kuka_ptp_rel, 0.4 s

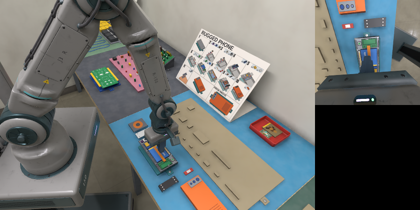R joints -8 33 4 133 -9 15 80, 413 73 871, 0 0 -100, -87 -49 0, 0. Torso joints 575. Base. Camera 378 -395 1523, 3 74 -68, 100 -5 0

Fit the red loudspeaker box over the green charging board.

PTP_REL {A1 8.57, A2 4.00, A3 2.69, A4 -10.81, A5 -2.42, A6 7.09, A7 -4.72}
GRIP(33.8)
